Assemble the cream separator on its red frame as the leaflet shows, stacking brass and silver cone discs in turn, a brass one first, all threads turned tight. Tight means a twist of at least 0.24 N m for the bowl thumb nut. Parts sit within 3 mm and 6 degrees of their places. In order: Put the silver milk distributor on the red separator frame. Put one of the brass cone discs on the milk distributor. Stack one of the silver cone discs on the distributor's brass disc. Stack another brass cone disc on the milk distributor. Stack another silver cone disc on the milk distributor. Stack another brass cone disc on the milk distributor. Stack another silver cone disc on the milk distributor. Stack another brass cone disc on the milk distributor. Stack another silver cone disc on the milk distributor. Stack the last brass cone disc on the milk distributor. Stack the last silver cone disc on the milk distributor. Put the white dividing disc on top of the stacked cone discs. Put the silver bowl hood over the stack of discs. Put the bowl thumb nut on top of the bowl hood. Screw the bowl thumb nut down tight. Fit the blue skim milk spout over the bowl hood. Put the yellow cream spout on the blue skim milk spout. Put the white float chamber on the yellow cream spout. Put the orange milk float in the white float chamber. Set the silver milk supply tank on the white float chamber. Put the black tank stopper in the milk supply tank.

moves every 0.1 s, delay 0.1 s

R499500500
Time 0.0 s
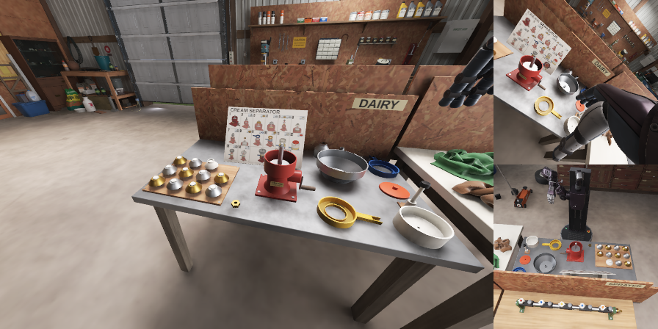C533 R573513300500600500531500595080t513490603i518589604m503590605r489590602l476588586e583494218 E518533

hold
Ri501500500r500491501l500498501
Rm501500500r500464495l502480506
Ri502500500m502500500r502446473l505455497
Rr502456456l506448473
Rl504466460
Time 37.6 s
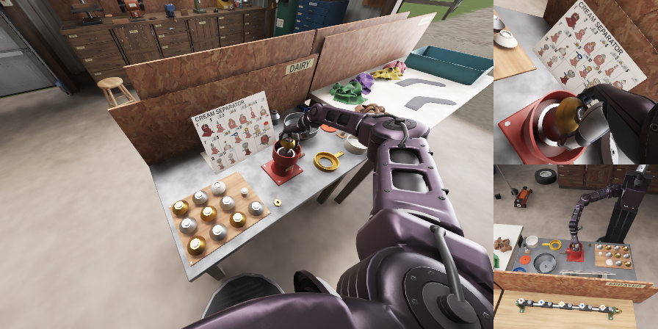C550 R548628384507600494426509566057t513504605i519576605m506571605r492535547l482535542e579559312 E482550

R499514499t500509500i500495501r500501500
R499508499500501500500t500503500i500498500m500499500
R499504499t500499500i500501500m500501500r500499500
R499501499t500497500i500503500m500504500r500499500
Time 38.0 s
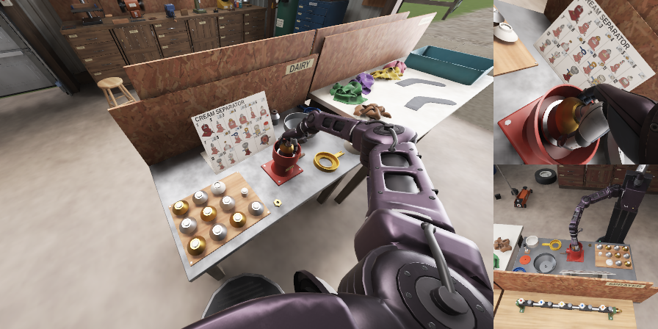C550 R548634384507600494426509567059t513503605i519577605m506571605r492536547l482535542e577564312 E482550

R498502499t500495500i500505500m500506500
R498502499t500491500i500507500m500511500r500500503l501498502
R499502499t500495500i500506500r500499503l500498504
R499501499i500502500m500506500r500499506l500499503
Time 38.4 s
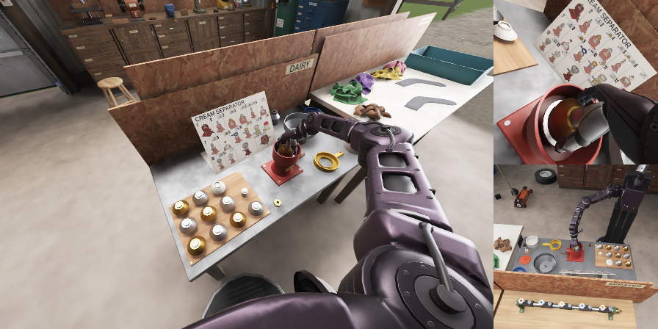C550 R548635384507600494426509567074t513495605i519584605m506580605r492535549l482534543e576564313 E482550

Rl500500505
Ri500498500m500502500
Rr500500502
Rm499502500
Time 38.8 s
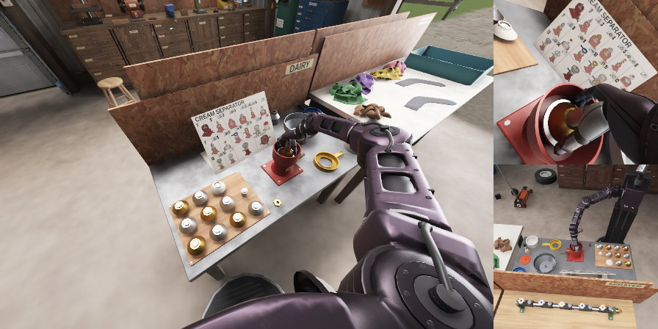C550 R548635384507600494426509567075t513495605i519584605m506583605r492534554l482533549e576565313 E482550

Rr500500502l500500501
R499497499m499502500
R499489499
R499481499m500502499
R499476499
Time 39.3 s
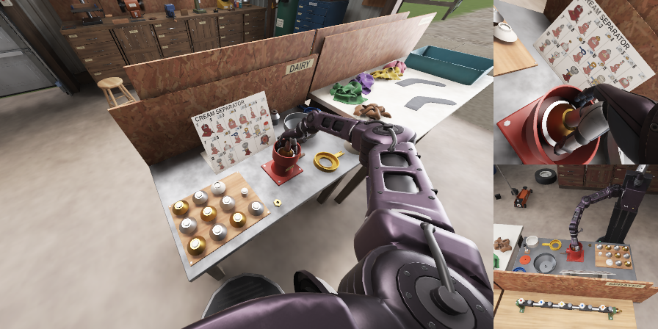C550 R548631384507600494426509567076t513495605i519584605m505584605r492534556l482533550e577562312 E482550

R500474498m501500500e506483499
R500473498
R499474499m500499500
R499475498500499500500m500499500
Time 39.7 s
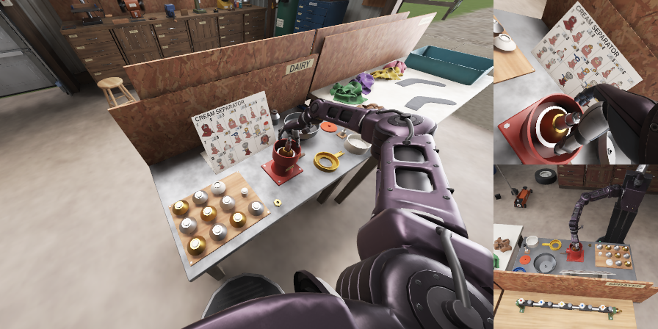C550 R548622384507600494426509567076t513495605i519584605m506585605r492534556l482533550e579557312 E482550

R497478495t499497499i500503500m500502500
R490486485500497500500
R483495473500494500500
R477504462500492500500t500499500
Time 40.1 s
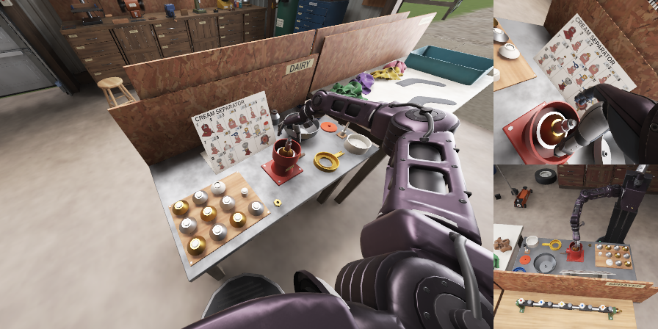C550 R544614378507600495423509563080t512492604i520587605m505586605r492534556l482533550e585551308 E482550

R473510456500491500500e515495487
R470514453500490500500
R470517454499490500500
R471520454499490500500
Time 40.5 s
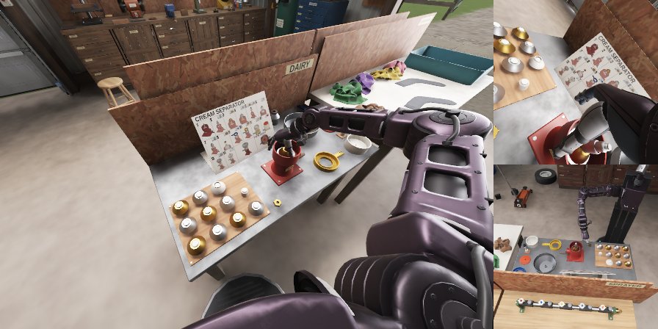C550 R534619362508600496416509553080t513492604i520587605m505586605r492534556l482533550e589550305 E482550

R472522455499490501500
R473525456500490501500
R473527457500489500500e493507506
R474531459499489500500e489510509
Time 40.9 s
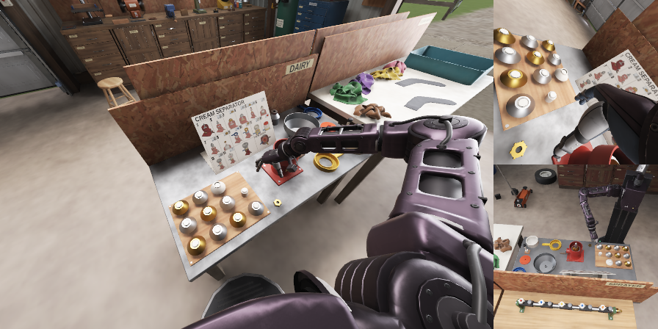C550 R521631341509600497408509538080t513492604i520587605m505586605r492534556l482533550e589553305 E482550

R476534463499490501500e487515510
R480539468500491501500
R484540475500491500500
R490534484500493500500
